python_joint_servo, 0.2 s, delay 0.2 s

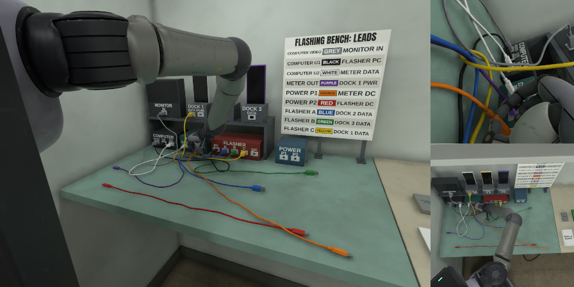R joints 92 60 41 78 -121 15 16, 568 -316 20, 39 -5 -92, 72 64 27, 1, tips 15 28 91, 15 45 92, 6 38 52, -8 37 46. Torso joints 810. Base. Camera -330 -268 362, 94 -13 -33, -16 -99 -5
arm.servo_j([1.602, 1.044, 0.707, 1.359, -2.116, 0.266, 0.284])
arm.gripper.move(0.001)
arm.move_thumb(0.015, 0.028, 0.091)
arm.move_index(0.015, 0.045, 0.092)
arm.move_middle(0.006, 0.038, 0.052)
arm.move_ring(-0.008, 0.037, 0.046)
torso.move(0.810)
base.move(0.000, 0.000, 0.000)

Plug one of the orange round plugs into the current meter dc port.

arm.servo_j([1.526, 1.097, 0.860, 1.392, -2.032, 0.155, 0.173])
arm.gripper.move(0.000)
arm.move_thumb(0.017, 0.038, 0.087)
arm.move_index(0.017, 0.037, 0.087)
